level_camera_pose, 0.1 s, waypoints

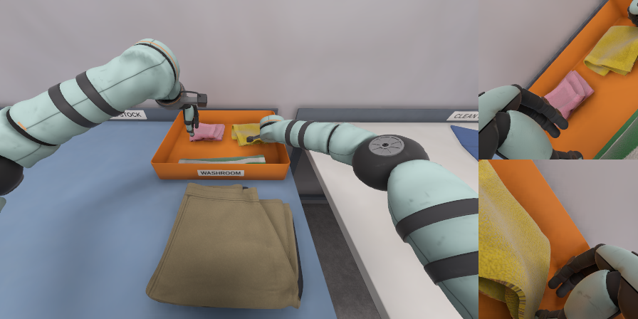R 129 400 574, 18 92 34, 8 -35 93, 26, tips 13 20 104, 18 59 105, 3 59 106. L -133 251 396, 0 100 0, 0 0 -100, 27, tips 13 -19 104, 18 -59 105, 3 -59 105. Base. Head 0 26. Camera 1227, 0 69 73, 100 0 0
R532600393518592534508465593026t500500500i500500500m500500500 L467563349500600500500500400027t500500500i500500500m500500500 B500500500 E500500

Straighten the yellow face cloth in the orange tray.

R532601394517592534508464593030t499496500 L470565352500600500499500400018t500495500i500504500m500505500
